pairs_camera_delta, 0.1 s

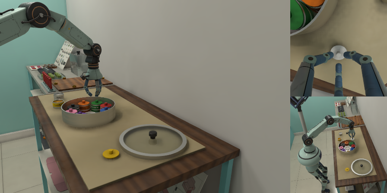R -289 -15 1309, -1 95 30, -53 -26 81, 31, tips 0 -24 146, 20 12 147, -21 12 147. Base. Camera 444, 1 -95 -30

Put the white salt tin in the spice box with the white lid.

position x=+1 y=+4 z=+6 rotation rx=+0.4 ry=+0.1 rz=-0.2 grip=+1 thumb thumb_x=+0 thumb_y=+0 thumb_z=+0 index index_x=+0 index_y=+0 index_z=+0 middle middle_x=+0 middle_y=+0 middle_z=+0 | base forward=+0 left=+0 turn_left=+0.0
